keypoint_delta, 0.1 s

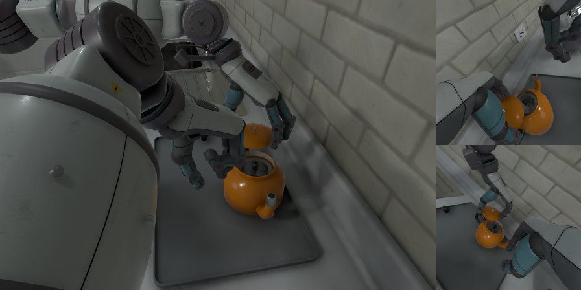R -16 326 338, 0 100 0, 89 0 46, 11, tips 21 36 153, 23 80 154, 9 55 93. L 75 372 515, 3 100 -1, -89 3 45, 87, tips 21 -3 153, 30 -109 154, 6 -112 154. Camera 520, -1 62 79, 100 1 0

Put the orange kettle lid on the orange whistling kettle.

R500500500496500498504500502t500500500i500499500m500500499 L503497460510500487490500514t501485501i500509500m500503500
